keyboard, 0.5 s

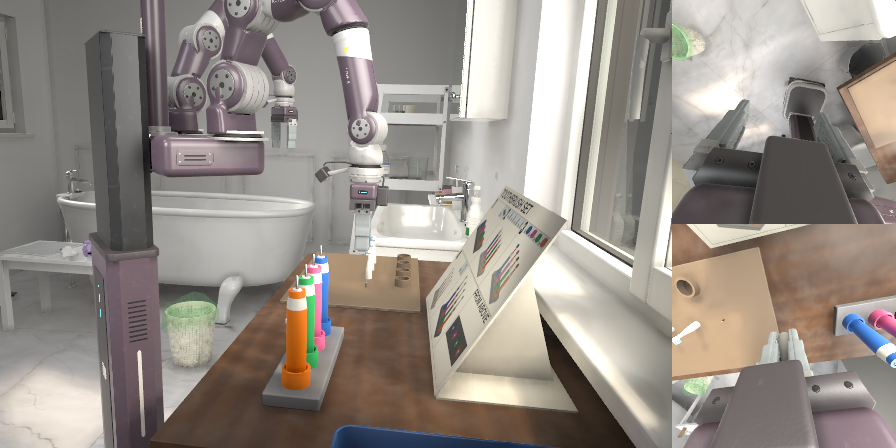R 59 219 963, -1 100 1, -14 1 -99, 15. L -174 52 1676, 0 100 0, 56 0 -83, 94. Base. Camera 370, 0 19 98, 100 -3 0

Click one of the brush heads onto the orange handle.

R> a20 r49 s108 i1 q1 x14
